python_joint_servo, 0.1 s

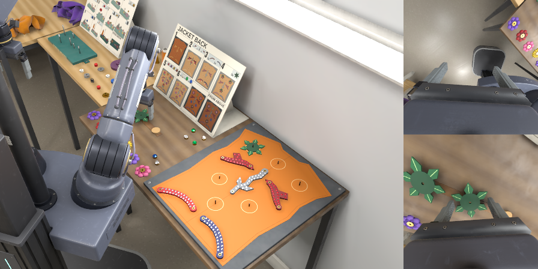R joints -13 53 0 89 -28 46 39, 512 -89 23, 0 0 -100, -9 -100 0, 80. L joints -22 -4 -24 110 -23 74 5, 340 301 259, 0 0 -100, 0 -100 0, 110. Torso joints 502. Base. Camera -644 -695 1086, 71 21 -68, 29 -96 0
right.servo_j([-0.220, 0.929, 0.006, 1.552, -0.490, 0.804, 0.685])
right.gripper.move(0.080)
left.servo_j([-0.385, -0.069, -0.410, 1.918, -0.394, 1.299, 0.085])
left.gripper.move(0.110)
torso.move(0.502)
base.move(0.000, 0.000, 0.000)

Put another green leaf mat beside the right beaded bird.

right.servo_j([-0.222, 0.927, 0.004, 1.556, -0.492, 0.795, 0.688])
right.gripper.move(0.040)
